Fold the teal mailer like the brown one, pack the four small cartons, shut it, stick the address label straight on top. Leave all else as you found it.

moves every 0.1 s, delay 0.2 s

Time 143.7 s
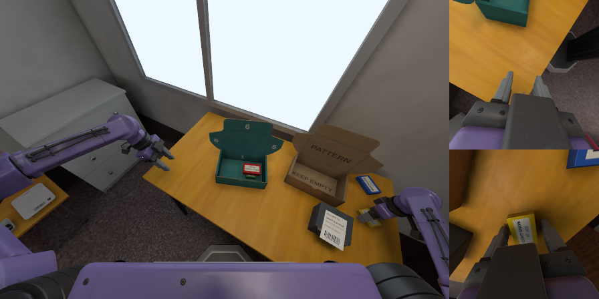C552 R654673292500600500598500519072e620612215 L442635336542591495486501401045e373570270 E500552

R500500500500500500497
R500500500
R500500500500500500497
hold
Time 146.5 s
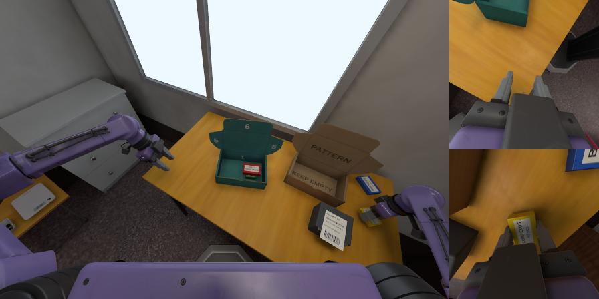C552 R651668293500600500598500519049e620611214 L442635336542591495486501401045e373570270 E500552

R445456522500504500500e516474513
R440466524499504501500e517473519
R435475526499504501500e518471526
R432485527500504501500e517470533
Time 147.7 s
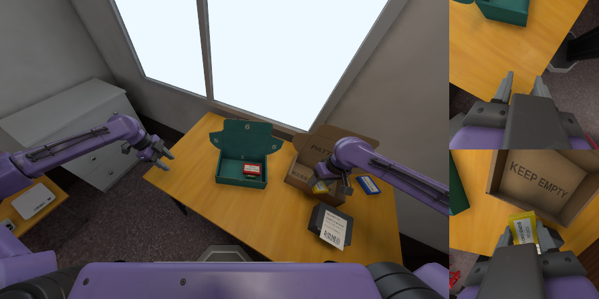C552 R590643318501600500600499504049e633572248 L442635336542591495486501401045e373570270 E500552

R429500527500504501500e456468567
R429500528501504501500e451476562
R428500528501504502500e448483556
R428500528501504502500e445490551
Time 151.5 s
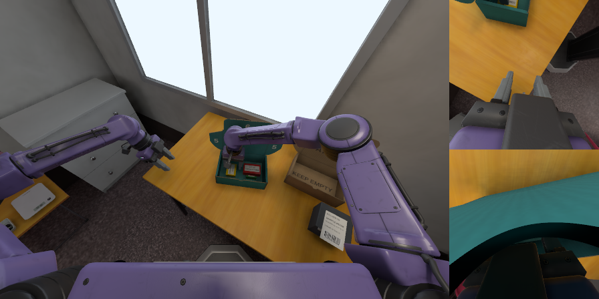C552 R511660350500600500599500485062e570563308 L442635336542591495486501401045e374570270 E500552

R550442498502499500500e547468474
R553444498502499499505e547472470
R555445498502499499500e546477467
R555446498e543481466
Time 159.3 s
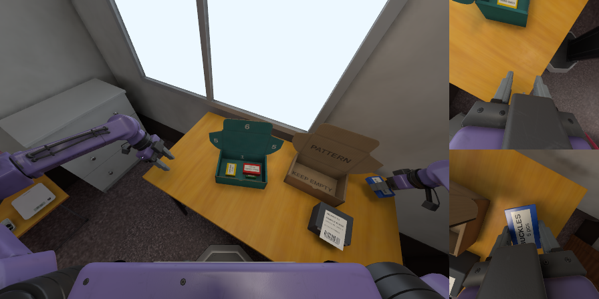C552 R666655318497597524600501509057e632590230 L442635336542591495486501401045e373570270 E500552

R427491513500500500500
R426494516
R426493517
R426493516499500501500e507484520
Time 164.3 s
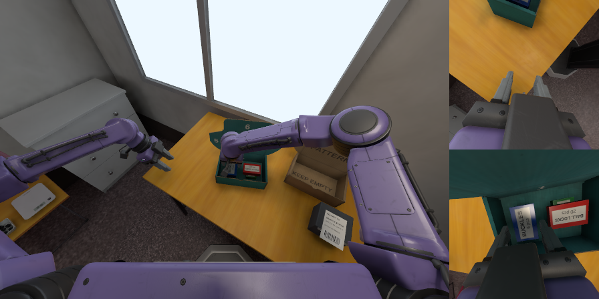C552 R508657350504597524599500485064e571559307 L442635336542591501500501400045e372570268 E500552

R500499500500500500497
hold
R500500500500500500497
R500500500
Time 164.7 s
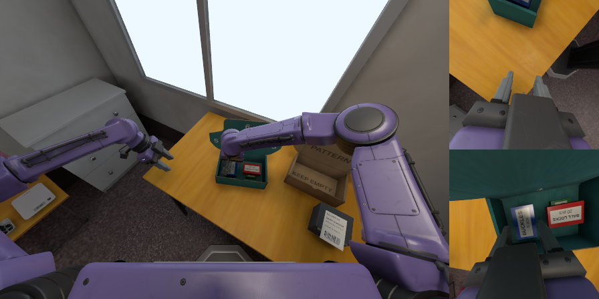C552 R508654350504597524599500485058e572557306 L442635336542591501500501400045e372570267 E500552

R500500500500500500497
hold
R500500500500500500497 L500500500
hold
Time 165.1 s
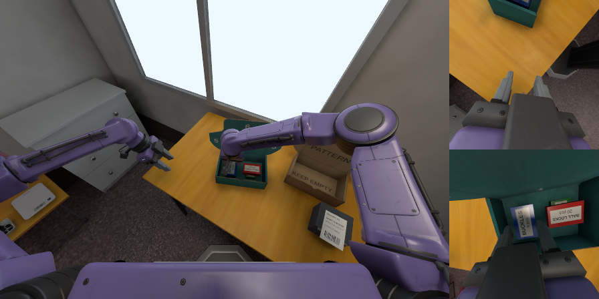C552 R508654350504597524599500485052e571557306 L442635336542591501500501400045e372570267 E500552

R500500500500500500497
B500500499
B497500489
B492500472
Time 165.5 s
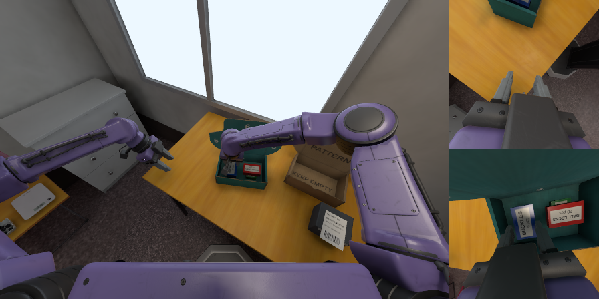C552 R508654350504597524599500485046e571557306 L442635336542591501500501400045e372570267 E500552

B487501456
R503499498 L503498499 B486501451
B489500460
B494500479
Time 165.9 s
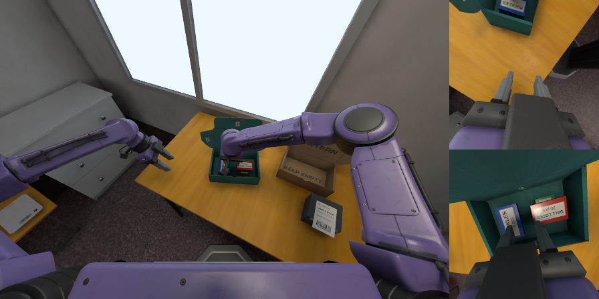C552 R509654350504597524599500485046e572557306 L443635336543591501500501400045e373570267 E500552

hold
R496501502 L496502501
hold
hold
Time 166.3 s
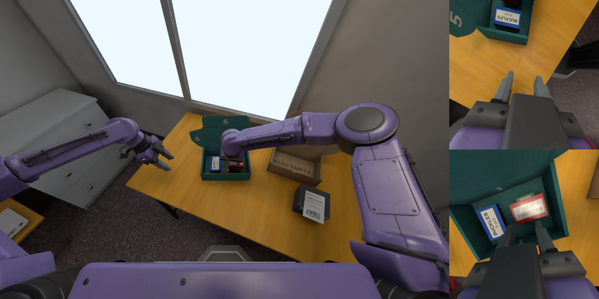C552 R508654350503597524599500485046e571557307 L442635336542591501500501400045e372570268 E500552

hold
hold
R500500500
hold
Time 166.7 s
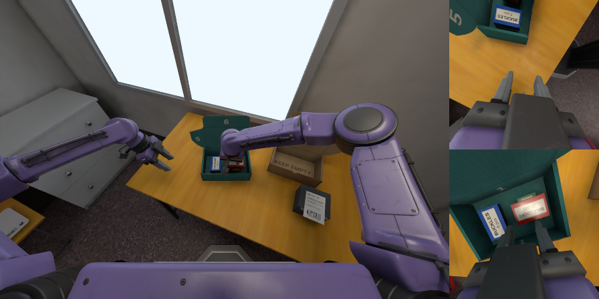C552 R508654350504597524599500485046e571557307 L442635336542591501500501400045e372570268 E500552

hold
hold
R520488497502484501500 L508490521
R540476495503468502500e565491480 L516480542
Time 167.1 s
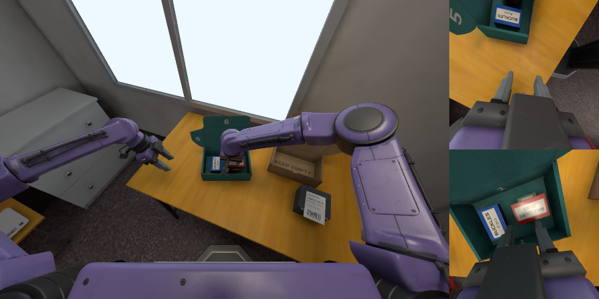C552 R508654350504597524599500485046e571557306 L442635336542591501500501400045e372570267 E500552

R556466494504456504500e588494467 L524472558
R560464495504453504500e590503458 L528470562
R557461503505452504500e579510454 L527470563
R551459512505452504500e563515457 L524470561501499500500
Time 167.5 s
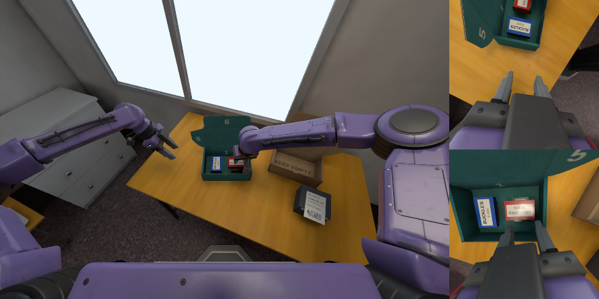C552 R521646348492596527598503521046e588554301 L447629349542591500500500400045e378567277 E500552

R542458527505451503500e540516470 L519475552
R535459540505451503500e518516488 L515480541
R527462550504451503500e497515507 L510489525
R521464553504451504500e482514520
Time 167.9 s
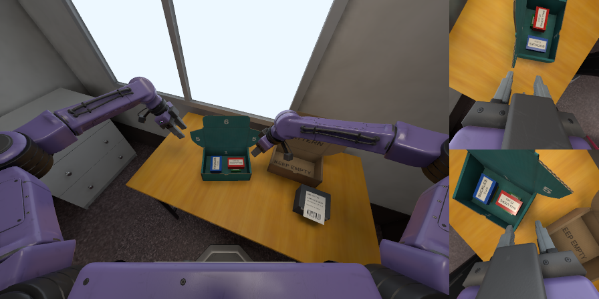C552 R538632354473594522571503571046e611558287 L455619369542591501500500400045e393563293 E500552

R513469547505451504500e472513527
R508476536505454505500e468512528
R504485522504468503500e475507520
R503493510503483502500e488504509
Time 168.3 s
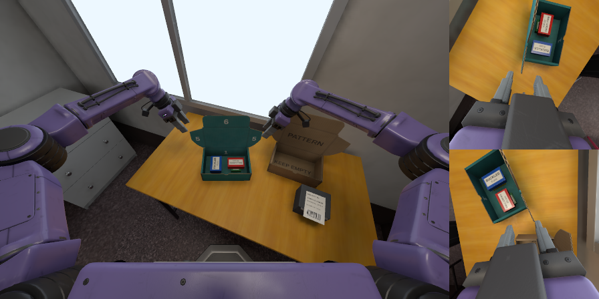C552 R545620370461592507520502598046e607563291 L457617373542591501501501400045e399562297 E500552

hold
hold
R500500500
hold
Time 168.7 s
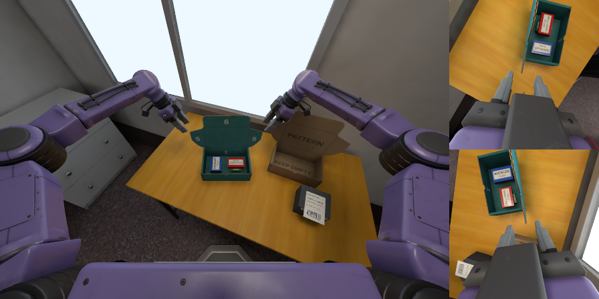C552 R546618374457590500499499600046e601566296 L457618374542591501501501400045e398563297 E500552

R497507500 L504506501
R494518500501499499500 L512518501501500500500
R491527499501498499494 L517527501502500500495
R489530500 L517530500
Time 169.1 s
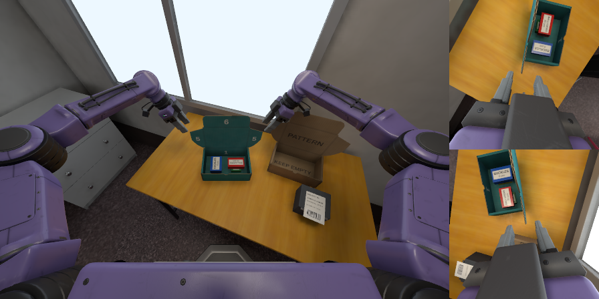C552 R545619374458591501499499600046e602566297 L458618374542591501501501400045e399563297 E500552

R490525500501500500476 L512524501501500500476
R493515500 L507516500
R496507499500500500480 L503507500500500500480
R499502499500500500500
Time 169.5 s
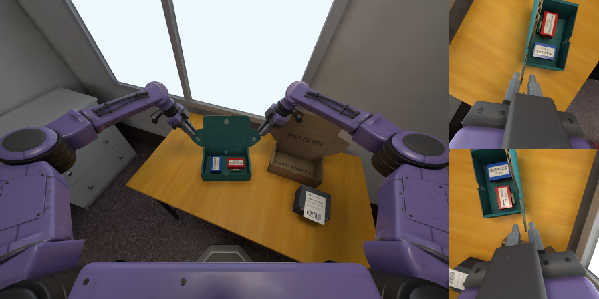C552 R542628374458591501498498600020e600569298 L463628374542591503501503400020e401566298 E500552

hold
hold
R499500497500506500500 L501500498500495500500
R499501492500517501500e517497488 L501500494500486499500e487497492
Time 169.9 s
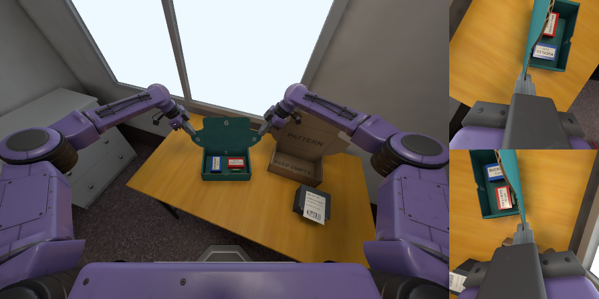C552 R542629374458591501498497600002e600569298 L463629374542591503501503400002e401566299 E500552

R497501486500531501500e526491480 L503501489500473499500e480490485
R495501481500544501500e528485476 L506501482500459499500e477483481
R491501478500552502500e523478477 L509501479500450498500
R487502479501554502500e512469483 L513502478501447498500e495460484
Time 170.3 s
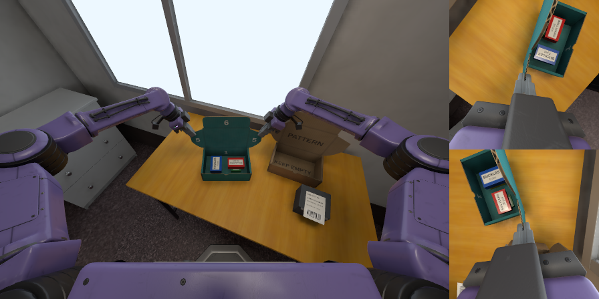C552 R541629372459591512521497598002e604568295 L463629372541590512520503402002e398565297 E500552

R485502479503552503500 L515502479502448497500e510452491
R483503481504550503500 L517503480503450496500e524451498
R482504482505548504500 L518504481504452496500e534456503
R481505484507546505500 L519505483506454495500e542463508
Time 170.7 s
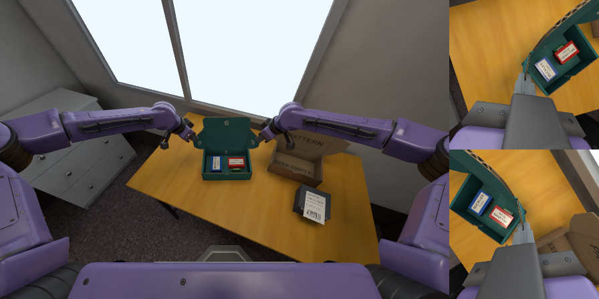C552 R538630365473589536575496566002e610559288 L467629365528589537574504433002e394553291 E500552

R481507484510544506500 L519507483509456494500e547473511
R483510484514539506500 L517510483513462493500e544484513
R487513482519528506500 L512514481519472494500e535496514
R493518481525517504500 L507519480524483495500
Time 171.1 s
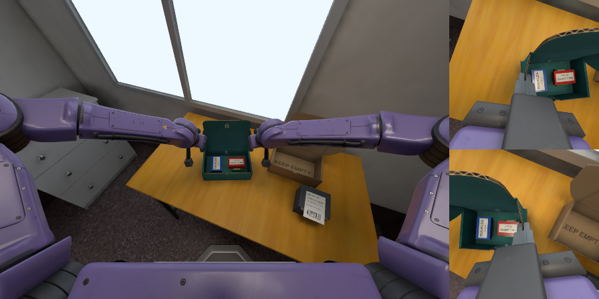C552 R531631359494584554599497516002e602549291 L473631359507583555598503483002e407539293 E500552

R497523479530507502500 L503524479529492497500
R499526479532503501500 L501528479532497498500e520542527
R499528481533500501500e486553521 L501530481532500498500e510566529
R498526485531500501500e488563518 L502528484530501498500e494585524
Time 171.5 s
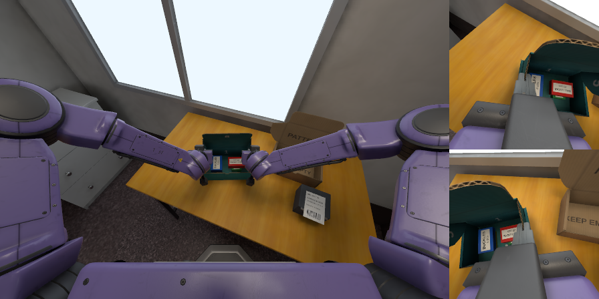C552 R529638352503564577600500496002e594551297 L476637352498563578600500503002e418540298 E500552

R498523488526500501500e490561512 L501525488525501498500e481590513
R498516492519500501500 L500518491518500499500
R498509495 L499511494510500499500e487545498
R499503497 L500504497504500500500e493520498
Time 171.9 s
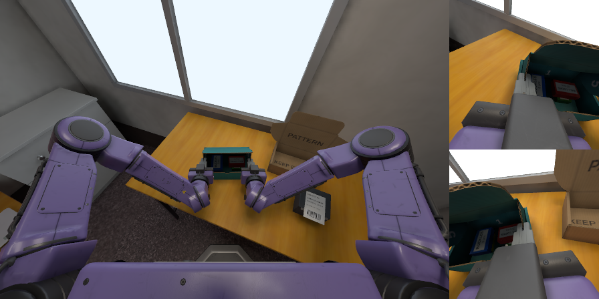C552 R529646347503537593600502496002e589570303 L476645347499536593600498502002e419565306 E500552

R500500499502500499500
hold
hold
hold
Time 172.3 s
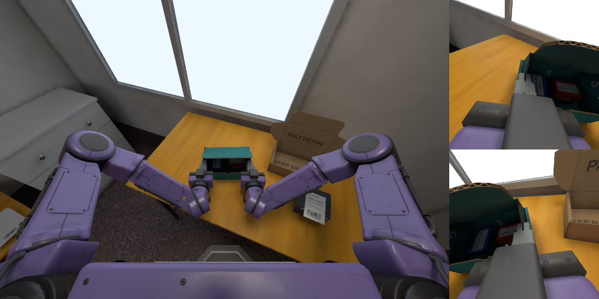C552 R528648346503528596600503497002e588576304 L476647346499528596600497502002e415576306 E500552

R500499501501500500514
hold
hold
R500500500
R500500499
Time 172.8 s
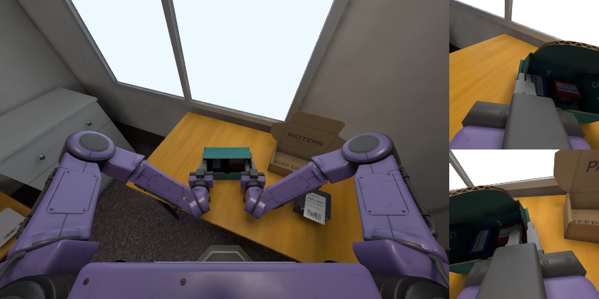C552 R528648346502528596600503497016e588576304 L476647346499528596600497502002e415576306 E500552

R500498491
R501495482498500498494
R511491477489503488500
R523486479478507475500
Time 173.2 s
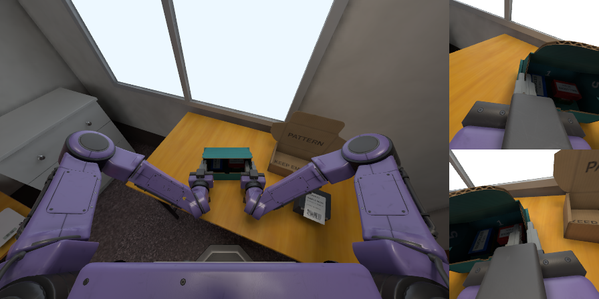C552 R528647345503527596600503497016e588576304 L476647346499528596600498502002e415576306 E500552

R530478485467506466500e515454490
R530469491460502464506e518445484
R523461496456494467500e524445477
R514455501455486472507e523454474
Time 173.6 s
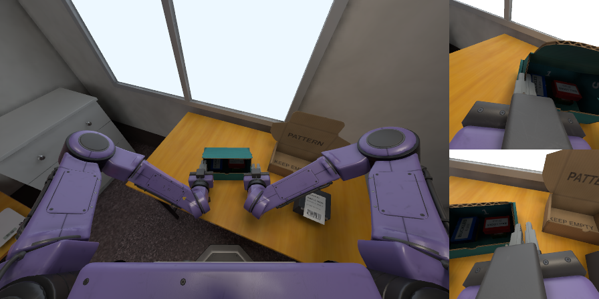C552 R536642338519548585596473494012e592569302 L476647346499528596600498502002e415576306 E500552

R503454506456477478500e522466475
R494454511458471484509e515478481
R485459514462465490500e509490489
R477464516467462496510e503500498
